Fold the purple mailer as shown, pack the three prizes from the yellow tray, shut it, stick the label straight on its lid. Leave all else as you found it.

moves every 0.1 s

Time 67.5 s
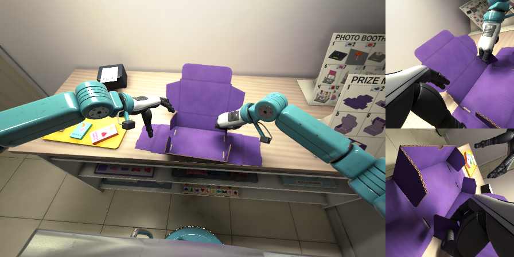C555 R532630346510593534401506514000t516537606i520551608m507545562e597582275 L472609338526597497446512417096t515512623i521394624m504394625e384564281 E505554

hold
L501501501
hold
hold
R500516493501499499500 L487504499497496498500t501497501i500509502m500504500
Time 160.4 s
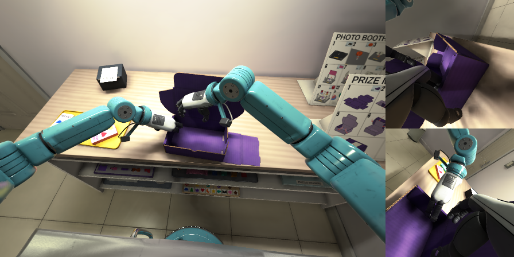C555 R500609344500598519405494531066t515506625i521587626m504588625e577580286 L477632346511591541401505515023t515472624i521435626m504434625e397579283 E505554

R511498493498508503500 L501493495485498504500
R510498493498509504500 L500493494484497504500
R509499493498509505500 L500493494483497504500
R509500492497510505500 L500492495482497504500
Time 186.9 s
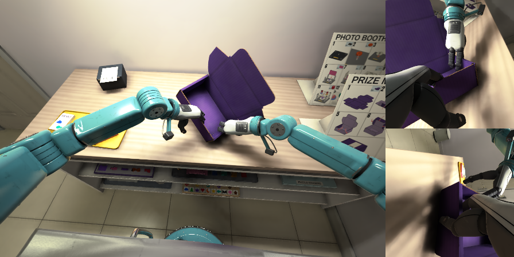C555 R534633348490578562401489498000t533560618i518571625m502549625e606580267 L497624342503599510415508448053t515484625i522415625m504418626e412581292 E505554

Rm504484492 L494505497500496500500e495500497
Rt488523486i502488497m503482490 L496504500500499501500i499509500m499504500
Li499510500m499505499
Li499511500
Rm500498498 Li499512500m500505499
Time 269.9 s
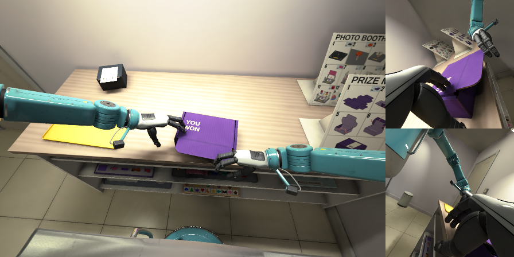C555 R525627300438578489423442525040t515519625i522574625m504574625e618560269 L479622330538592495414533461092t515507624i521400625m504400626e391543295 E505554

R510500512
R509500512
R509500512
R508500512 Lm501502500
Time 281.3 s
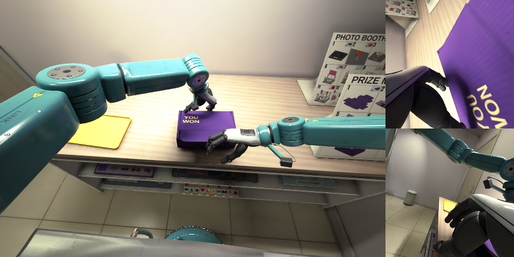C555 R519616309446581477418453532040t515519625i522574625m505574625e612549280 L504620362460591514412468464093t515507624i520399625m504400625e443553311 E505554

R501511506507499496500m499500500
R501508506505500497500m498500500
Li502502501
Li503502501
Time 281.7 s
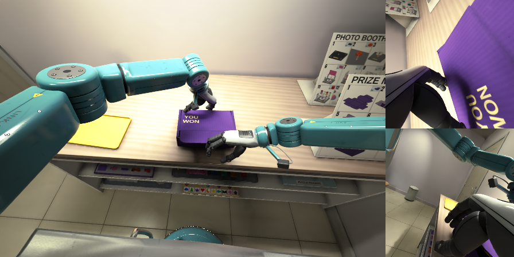C555 R519619310448583482416454528040t515519625i522574625m505574625e611550281 L504620362460591514413468464094t515507624i519397625m504400625e443553311 E505554

R501501503499501499500 Li504503501
Rm497500500 Li504504501
R501500504
R500501506500502500500 Li504504501
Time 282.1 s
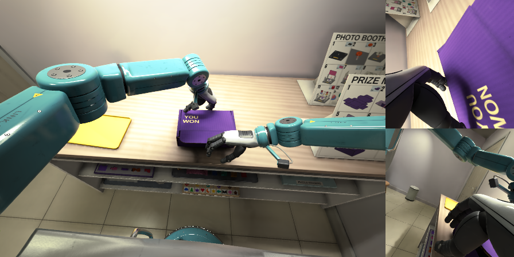C555 R519619310448584482416454527040t515519625i522574625m504574625e611550281 L504620362460591515413468463093t515507624i520398625m504400625e443553311 E505554

R500502509502502500500 Li504505502
R501502511503503499500
R501503512503503499500m497501499
R502503513502503499500 Li505508502
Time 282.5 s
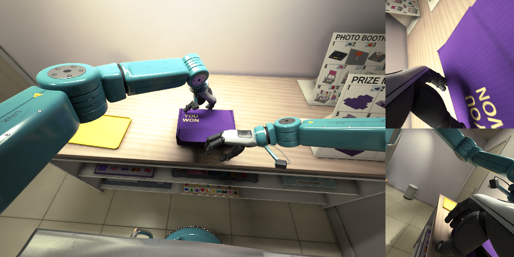C555 R518620312448584486416452525040t515519625i522574625m505574625e611551281 L504620363460591515413468462094t515507624i519396624m504400625e443552311 E505554

R502504514502503498500 Li506509502
R503504515502503498500 Li506510503
R503504515501503498500m496500501 Li507511503
R503503513500503498500 Li507513503
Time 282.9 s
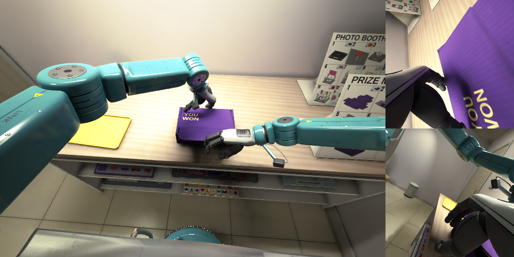C555 R518621314449585489415452522041t515519625i522574625m506576625e610552281 L504620363460590515414468461095t515507624i517394624m504400625e443552311 E505554

Li507514504
Rm495498500 Li508515504
Li508515504
R504502510498505498500 Li508517504
R503504506500506496500m494498499 Li509517504
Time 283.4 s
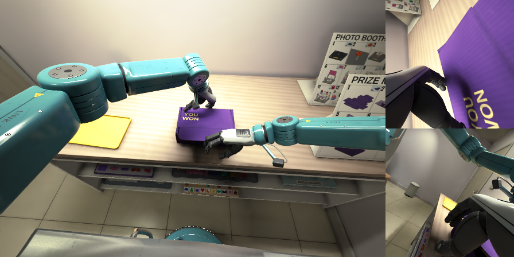C555 R518621314450586490414452520041t515519625i522574625m506576626e610552282 L504620363460590515414468461094t515507624i517395624m504400625e443552311 E505554

R503507502501506494500m494497499 Li509518504
R503509500502505492500 Li509518504
R503509502502505491500m495498500 Li509517503
R502509504502504491500 Li509515502
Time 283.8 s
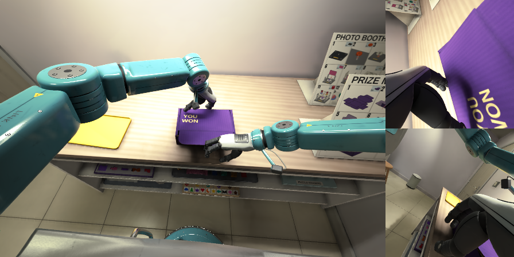C555 R518624311458591497411459520040t515519625i522574625m504573625e610550282 L504620363460590515414468461091t515507624i520401626m504400625e443552311 E505554

R503509506502504491500
R504510508502504490500
R504511508502503490500 Li507510502
R503511508502503489500m496501500 Li507509502
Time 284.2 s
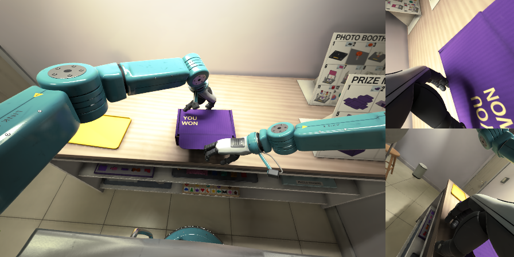C555 R519629311470595502406470518039t515519625i522574625m504573625e607546285 L504620363460590515414468461091t515507624i522404626m504400625e443552311 E505554

R504510508502503489500 Li507509502
R504506509 Li507509501
Rm496502500 Li507508501
Li506507501
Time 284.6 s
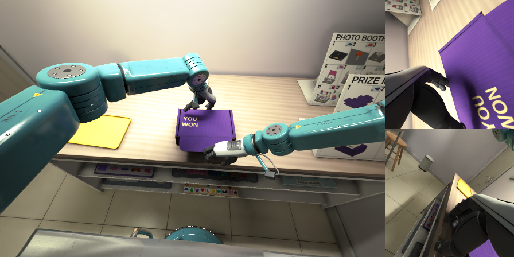C555 R520632311478598504404478517040t515519625i522574625m503573625e604543288 L504620363460591515413468461091t515507624i522403626m504400625e443552311 E505554

R502499509500504499500
Li506506501
Rm497501500
R502499509499504499500 Li506506501
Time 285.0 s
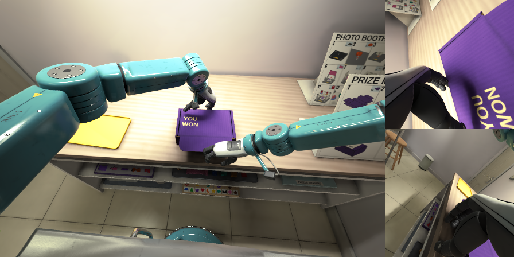C555 R520632311479598505404478517040t515519625i522574625m504574625e603543288 L504620363460591515413468461092t515507624i522401626m504400625e443552311 E505554

R502501509500504495500
R503504510502504490500
R503505510503504488500 Li505507502
R503505510503504488500
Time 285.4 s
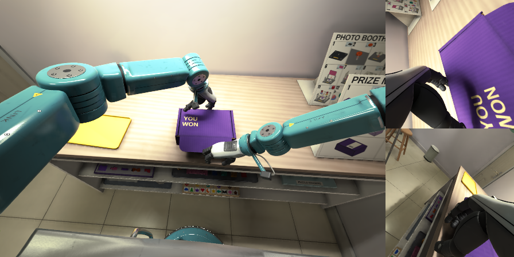C555 R521634312489599508402488517040t515519625i522574625m504574625e597537293 L504620363460591515413468462092t515507624i522400625m504400625e443552311 E505554

R503502510502504492500 Li505507502
hold
R502499507m497501500 Li504507502
hold
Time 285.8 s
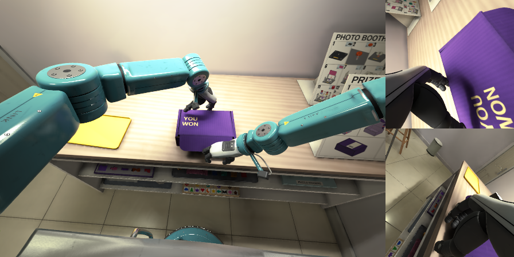C555 R521635313496599510402495518040t515519625i522574625m503575625e593534295 L504620362461591515413468462092t515507624i523401626m504400625e443552311 E505554

Rm498501500
Rm499500500 Li503505501
Li503504500
Li502503500
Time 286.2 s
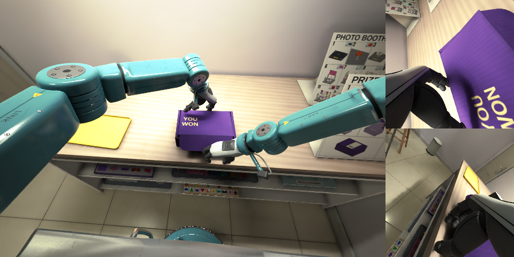C555 R521635313496599510402495519040t515519625i522574625m503575625e593534295 L504620362461591515413468463091t515507624i523403626m504400625e443552311 E505554

Rm499500500 Li502502500
R501496506501501501500m500500501 L501501497499501502500i502501500
R501493509502501504500 L502500497499501503500i502501500
R501490510502501506500 L502500497500502503500i502501500
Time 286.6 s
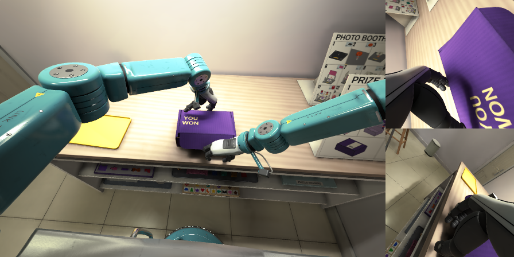C555 R521633315493599512402491518040t515519625i522574625m504575626e595534294 L505620362458590514414466463092t515507624i522402626m504400625e444552311 E505554

R501489509501501506500m500500499 Li501501500
R501488508499501506500 L500501497499501501500i501500501
R501488507498501506500
R500488507499501505500
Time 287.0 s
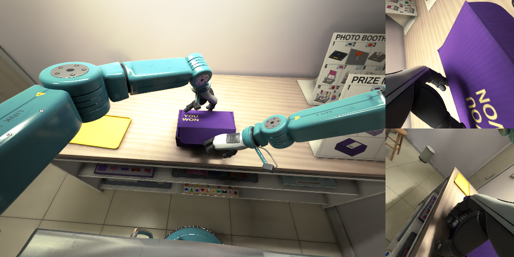C555 R521628317485598511403483518040t515519625i522574625m505574625e600536291 L505619362458589515414465463093t515507624i522399626m504400625e444552311 E505554

R500489508499501504500
R500491510499501504500 Li502503500
R501492512499501503500m498500500
R501494510499501502500 Li501503500
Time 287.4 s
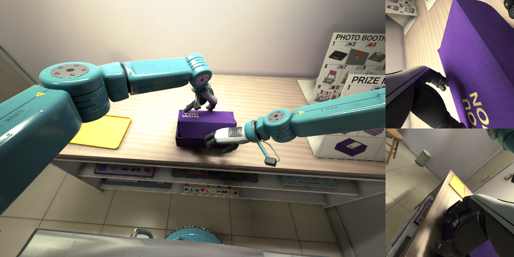C555 R521625321480597510404479518040t515519625i522574625m504575625e602536290 L505619362458589515414465463092t515507624i521400625m504400625e445552311 E505554

hold
hold
hold
R499496503501502500500 Li502501501
R498492505503503500500m500500501
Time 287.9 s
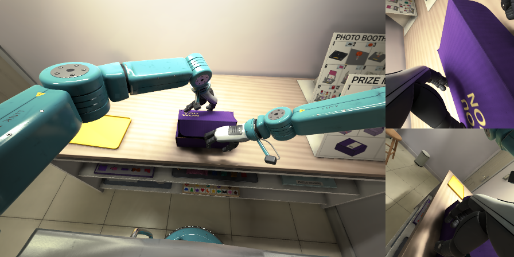C555 R521624321480597511404478519040t515519625i522574625m503574625e602536290 L505620362458589515414465463092t515507624i521400625m504400625e445552311 E505554

R498490507504502500500
R499491508504501500500
R500492509504501500500 Lt502499501
R500493510504501500500m499502500 Lt504499501
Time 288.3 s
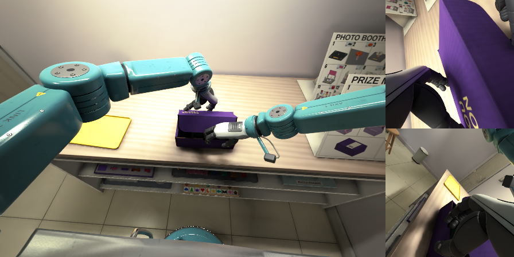C555 R520620324480596517404477518040t515519625i522574625m504573626e603534289 L505619362457589515414465464093t512508624i522400626m504400625e445552311 E505554

R500493511505501500500 Li501501500
R500494511505501500500 Lt506499501
R500496508503501500500 Lt508498501
Lt509498501
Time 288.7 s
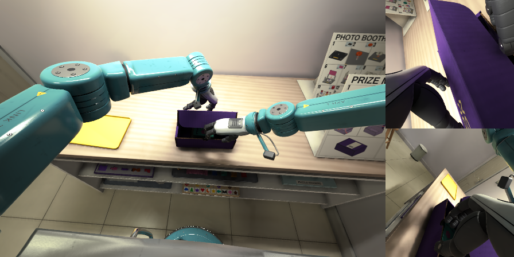C555 R520619327480595523404476517040t515519625i522574625m504574626e603534289 L505619362457589515414464464093t510508624i522401626m504400625e445552311 E505554

Rm499502500 Lt511497501
R500499502500501500500 Lt512497501i500499500
Lt513496501
R500499502499501500500m499503500
R499500501492501498500 L500504498500499497500t514496502
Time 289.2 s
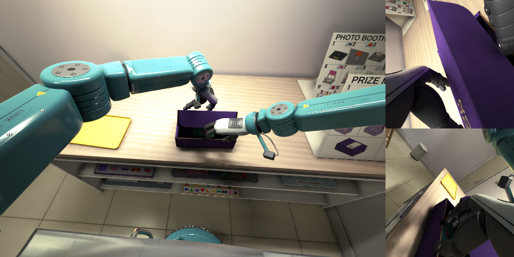C555 R520619327480595523404476517040t515519625i522574625m504574625e603534289 L504619362456589515414464465094t511508623i521400626m504400625e445551311 E505554

R498501501485501496500 L499505498500499496500t514495502i501500499
R497501502484501496500m499503500 L498505498500499495500t515495502
R498500502486501496500 L498506498500499495500t515494502i500499499
R499500501490501497500 L498506498500499495500t514493502
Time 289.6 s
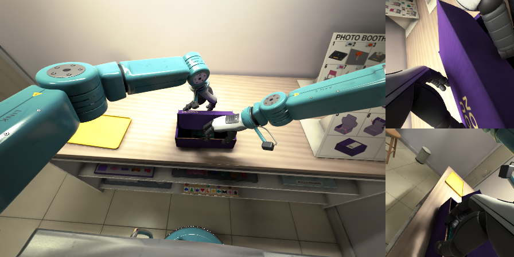C555 R520620326485599506404484521040t515519625i522574625m504574625e594527294 L504619362460590515412467465094t513509624i522401625m504400625e443552311 E505554

R499500502494501497500 L498507498499499495500t513493501i500499500
L498507498499499495500t512492501
L499506499500499495500t510492501
R500499501501501499500 L499506499500500495500t508491502e490503499
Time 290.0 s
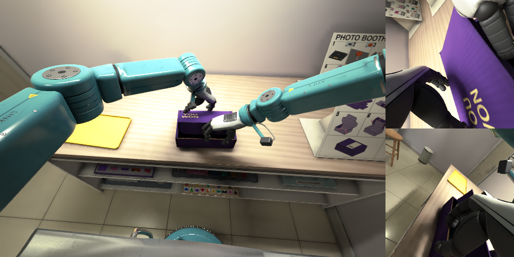C555 R520620326488599498403489522041t515519625i522574625m504575625e590525296 L504619362465593514411471465095t519509624i521399625m504400625e440553311 E505554

R500499501503500499500m499501500 L499507498500500495500t507491502e491502500
Lt506490502i501500501
R500498503501501500500 Lt505489502
Lt504489502i501501501
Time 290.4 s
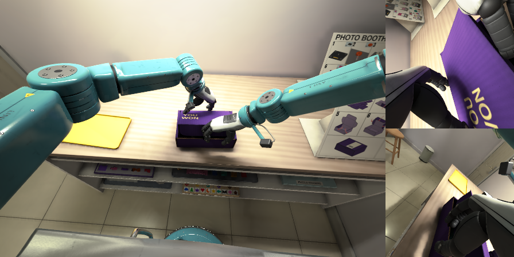C555 R520620326489599501403490521041t515519625i522574625m504575625e590524296 L504620362467594514410474465096t519509624i521398625m504400625e439553311 E505554

Rm499500500 Lt503489503
Lt503488503i501502501
R501499503504500500500 L498507499500500497500t503488502i502503500
R501500503507500499500 L498507499500500496500t500492502i501502501
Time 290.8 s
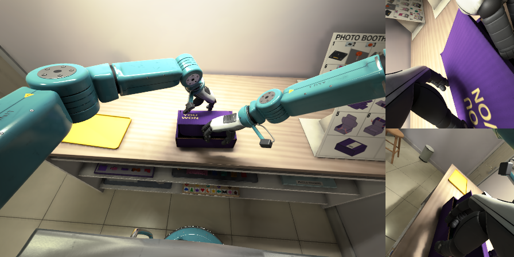C555 R520620326490599503403489521040t515519625i522574625m504575625e591524295 L504620362468594514410475465094t518508624i520399626m504400625e438553311 E505554

R501500502509500499500 L497508499500500495500t499491502i501504501m500502500
R501499502509499499500 L497508499500500495500t499486502i500508502m500504500
R501499501508500499500 L497508499500500495500t501485502i500509502m500505500
R501500501507500499500m499500501 L497508499500500495500t503487502m500503500
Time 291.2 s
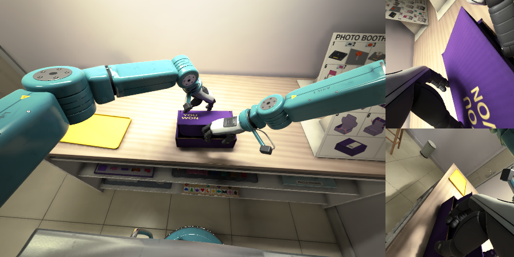C555 R520621326491599513402489518040t515519625i522574625m504575625e593525294 L504620362472595514409479464089t511505625i520401626m504403625e436554311 E505554

R501500500506501499500 L497508499500500495500t505492501i501504500m500500501
R500500499506501499500 L498509499499500495500t505495501i501501500m500498500
R500500498505501499500m499499500 L497510499499500494500t506498501i501499500m500498500
R500500497505501500500 L497509499500500494500t507499501i501498499m500498499
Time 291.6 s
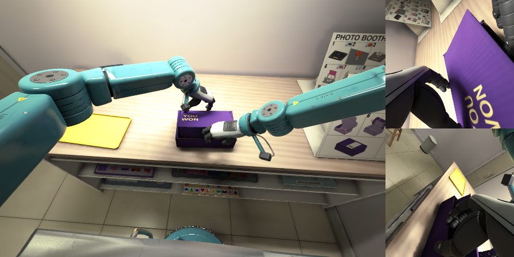C555 R520621325493597523402489517040t515519625i522574625m504574626e595526294 L504621362478597513408484464085t508504624i520405627m504403626e433555310 E505554

Rm499500499 L497509498t507499501i501497499m500498500
R500499501501500500500 Lt507500501
hold
Lt507500501i501498500
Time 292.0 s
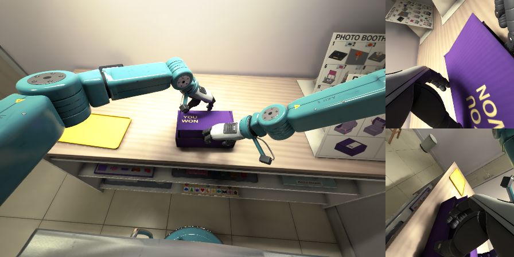C555 R520621325493596525402489517040t515519625i522574625m504573625e596527293 L504621362480597514408486464088t508504624i520402626m504401626e432556310 E505554

R499499501 Lt507501501
R499497495499500501500m500502500
R500494489497500502500 L496508499t507499501i501501500
R499487490496500501500 Lt506495502i501503501m500501500
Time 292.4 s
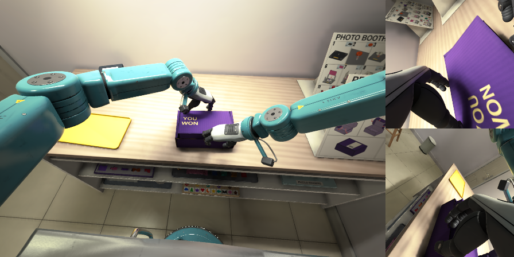C555 R520619322492597523402487517041t515519625i522574625m504575625e597526292 L504621362480597514408486464089t510505625i521401626m504401626e432556310 E505554

R498480497494500500500m501500500 Lt505491502i500506501m500503500
R497474503493500500500 Lt505490502i500506501
R496472506492500500500m500499500 L498506499499500499500
R495480511491500500500 Lt505493501
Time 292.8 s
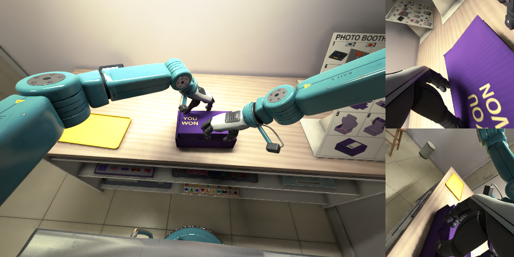C555 R519608323492599513402489518040t515519625i522574625m504575625e593514292 L504621362480597513408486464084t510502625i520405626m504403626e432556310 E505554

R494490517491500499500 Lt505497501i501500500m500499500
R493497526492500498500 Lt505498501i501499500
R492498530493501497500 Lt504499501i501498500m500498500
R495499520
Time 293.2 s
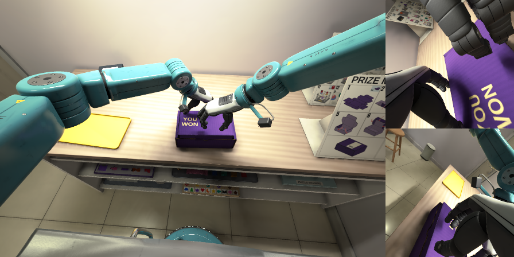C555 R516607331494600502402494520040t515519625i522574625m504574625e582510295 L504621362480597513408486464086t511504625i520404626m504402626e432556310 E505554

R498500507499500499500 Lt504500500i501498500m500498500
Lt504498501i501500500m500499500
Lt504494501i500503500m500501500
R500502501
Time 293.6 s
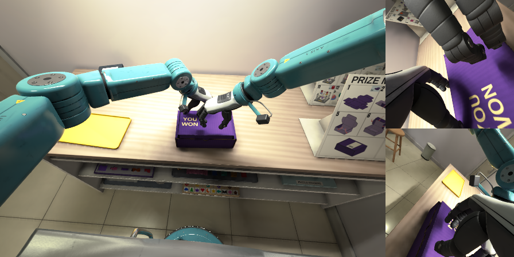C555 R516607333495600501402495520040t515519625i522574625m504574625e580510296 L504621362481597513408486464087t511504625i520404626m504401626e432556310 E505554

R499512501499500499500
R499522501499500498500 Lt504495501i501500500
R499525501500500498500 Lt504497501i501499500m500499500
R499520501500500498500 Lt504498501
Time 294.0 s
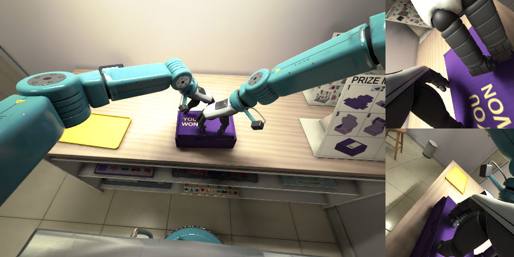C555 R516615333497600501402497520040t515519625i522574625m504574625e578515298 L504622362480597513408486464087t511504625i520403626m504402626e432556310 E505554

R499515500501500498500 Lt504499501i501498500
R499512500501500498500 Lt504500500m500499500
R500510500501500499500
R500509500t500500499 Lt503499500i501501500
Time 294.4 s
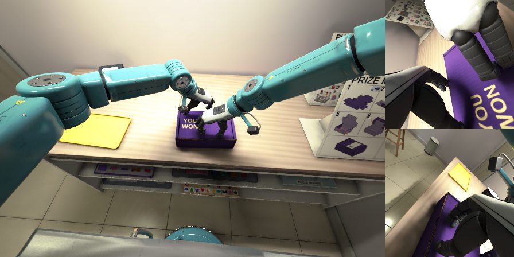C555 R516620333500600502402499520040t516519625i522574625m504574625e576519299 L503622362481597513407487464088t512504625i520401626m504401626e432556309 E505554

R500507500
R500505501t499500499 Lt503500501i501500500
R500504500
Rt499501500i499501500 Lt502501500
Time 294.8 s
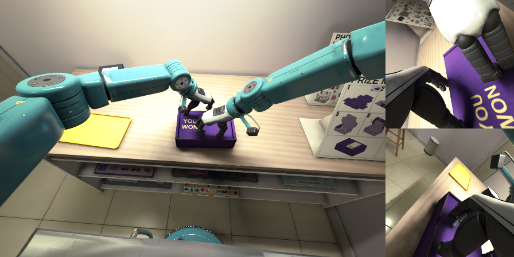C555 R515621333499600502402499520040t515518624i522574625m504574625e576520300 L503622362481597513407487464089t513504625i520401626m504401626e432557310 E505554

Lt502499500i501501500
Rm500501501 Lt502495501i500504501m500502500
L499501499t502489501i500507501m500505500
Rt499502501m501501501 L500496501t502476501i500515502m500510500
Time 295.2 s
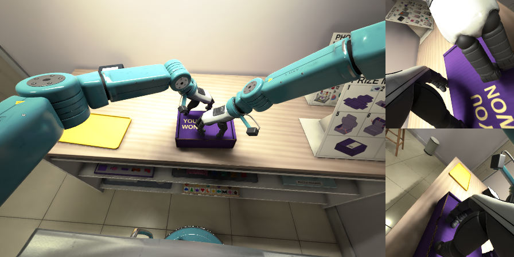C555 R515621333499600502402499520040t515518624i521574625m504574625e576520300 L503622362481597513408487464081t514500626i520404626m504404626e432556310 E505554

L500490502t503462498i500524501m500513499
L499486502t503463495i500525500m500513499
Rm500502501 L498484501t502472492i501523496m500513498
L493483501502500497500t503470485i501531489m500528495
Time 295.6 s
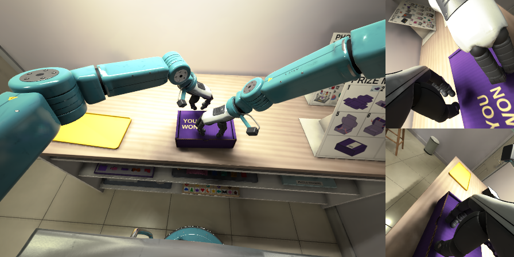C555 R515621334500600502402500520040t516519625i521575625m505574625e576520300 L503617362481597513407487464022t517461622i520431626m504419624e431554310 E505554

L488484500503500494500t501483491i500521492m500523496
L480485498505500491500t498522507i501491503m500504502
Rt498501499 L475485497506500489500t498526509
L471487496507500487500
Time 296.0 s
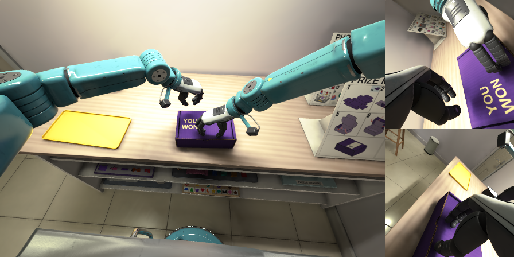C555 R515621334500600502402499520040t516519625i521575625m504574625e576520300 L495609362495598521407503464023t515470624i521433626m504432625e416553307 E505554

L481492498504499491500i500496500
Rt498502500 L493498500t500503500
R501504500 L501500501500500500500
Ri501500500
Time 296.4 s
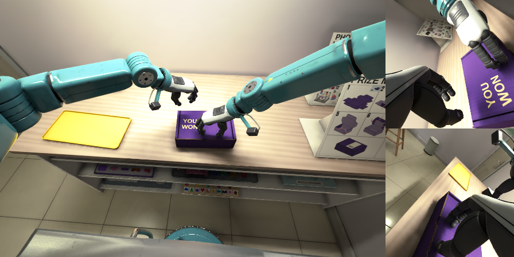C555 R515621334499600502402499520039t515520624i521575625m504574625e576520300 L491608361501597524407510464030t515475624i521431625m504430625e408554304 E505554

Rm499503501
R500500500
hold
Rt500499500
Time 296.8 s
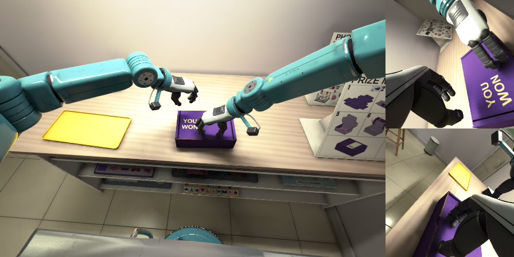C555 R515620333500600502402499520039t514521624i522574625m504575626e576520299 L491608361500597524407509464030t515475624i521431625m504430625e408554304 E505554

Rt501499500
hold
R500502501t501499500m500501500 L497499500501500498500
R500504501 L489496498502500495500
R500505501 L485495497502500494500
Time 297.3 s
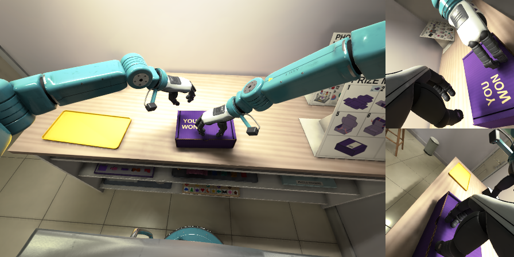C555 R515621334499600502402499520040t515519624i522574625m504575625e576520300 L489606361505596526408514464030t515475624i521431625m504430625e406555302 E505554

Rm500501500 L490497498502500496500
hold
L501501501500500500500
R501504500500499500500i499500500
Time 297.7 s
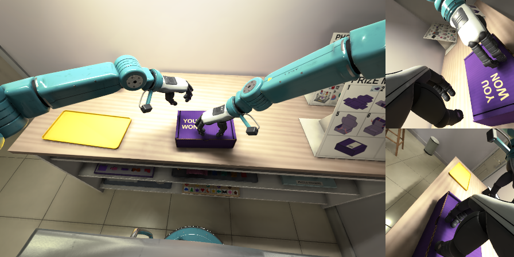C555 R515621334500600502402499520041t515519624i522575625m504575625e576520300 L487606360507596527408517464030t515475624i521431625m504430625e402555300 E505554

Rm501501501
R501504500500500500500
R501503500t500504500i500496500m500497500 L493500500501497499500
R500498499m500496500 L474499500503491497500
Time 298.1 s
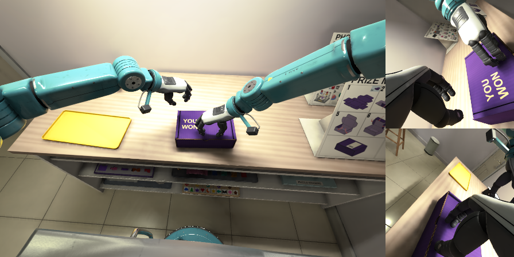C555 R515621334500600502402499519040t516519624i521574625m504575625e576520300 L486606360507596528409517463030t515475624i521431625m504430625e401555300 E505554

R500493499t499505500i500496500 L457498501504485495500
R499489500m500499500 L451496500505483494500
R500488500t501518496i500489498m500495499 L452496499505482494500
R501489500t500501500i500499500m500499500 L452497500505482495500
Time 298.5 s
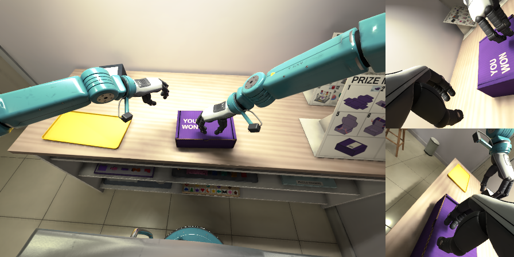C555 R515616333500600502402499519021t516531623i521565624m504569625e576517299 L465604361507593537424529441030t515475624i521431625m504430625e387558288 E505554

R501490501t501512497i500492498m500495499 L452498500506483495500
R500491500t499492502i500505501m500501501 L452498500506483495500
R501492501501500500500 L452497500505482494500
R502492502503500501500 L452497500505482494500
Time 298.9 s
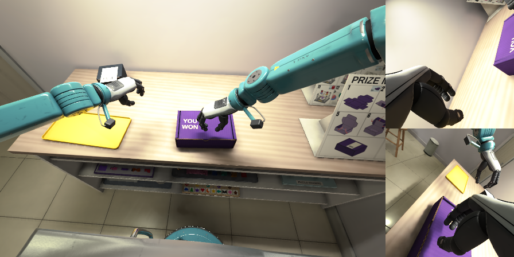C555 R516612334500600503402499519027t515527624i521568625m504569625e576513298 L444603361504589546444540427030t515475624i521431625m504430625e377559274 E505554

R503492503504500501500 L452497500506483495500
R504492504505500501500 L452497500506483495500e486493475
R505492505506500502500 L452497500505482495500
R506493506507501502500 L453497501505482494500
